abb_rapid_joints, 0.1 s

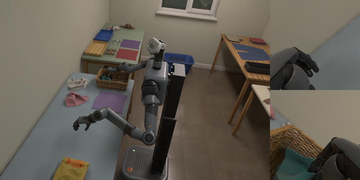R joints -15 73 -18 91 -27 -1 97, 535 -484 887, 38 0 -93, 93 3 38, 2, tips 7 32 123, 23 47 124, 6 53 127, -13 50 122. L joints -15 46 4 129 30 -61 24, 501 366 973, 18 -1 -98, -98 0 -18, 42, tips 17 -18 124, 26 -76 125, 6 -76 125, -15 -76 121. Torso joints 711. Base. Camera 62 1423 2098, 7 -82 -57, -98 -15 9
T_ROB_R: MoveAbsJ [-15.4,72.8,-17.5,91.3,-27.2,-1.5,97.5], vmax, fine, tool0;
T_ROB_R: g_MoveTo 1.6;
T_ROB_R: Set_thumb [7.3,31.9,123.2];
T_ROB_R: Set_index [23.5,46.9,123.7];
T_ROB_R: Set_middle [5.6,53.2,127.4];
T_ROB_R: Set_ring [-12.8,49.6,121.5];
T_ROB_L: MoveAbsJ [-15.2,46.0,3.6,129.4,30.5,-61.0,24.0], vmax, fine, tool0;
T_ROB_L: g_MoveTo 41.5;
T_ROB_L: Set_thumb [16.7,-17.9,123.8];
T_ROB_L: Set_index [26.2,-75.9,124.7];
T_ROB_L: Set_middle [5.6,-75.9,124.6];
T_ROB_L: Set_ring [-15.2,-76.1,120.9];
Set_torso [711.3];
Set_base [0.0,0.0,0.0];

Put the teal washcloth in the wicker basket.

T_ROB_R: MoveAbsJ [-18.4,69.6,-14.7,91.2,-28.8,-0.1,95.2], vmax, fine, tool0;
T_ROB_R: g_MoveTo 0.0;
T_ROB_R: Set_thumb [20.5,66.1,110.0];
T_ROB_R: Set_index [21.7,30.7,115.7];
T_ROB_R: Set_middle [5.6,38.5,119.5];
T_ROB_R: Set_ring [-12.1,47.5,120.5];
T_ROB_L: Set_thumb [16.7,-17.6,123.8];
T_ROB_L: Set_index [26.5,-75.9,124.7];
T_ROB_L: Set_middle [5.6,-75.5,124.5];
T_ROB_L: Set_ring [-15.6,-76.2,120.9];
